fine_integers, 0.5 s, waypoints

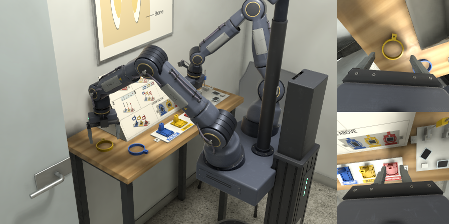R 416 -114 946, 14 0 -99, -5 -100 -1, 38. L 521 338 911, 0 -1 -100, -55 -83 0, 100. Base. Camera -602 1306 1868, 55 -68 -50, -78 -63 0
41577,-11361,94602,-31251,732,-2210,3821,52128,33839,91099,30024,-9077,37,10022,0,0,0

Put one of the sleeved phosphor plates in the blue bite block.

42612,-27825,92164,-31354,1837,-837,4221,52123,33805,91119,30032,-9080,38,10022,-3,7,-3
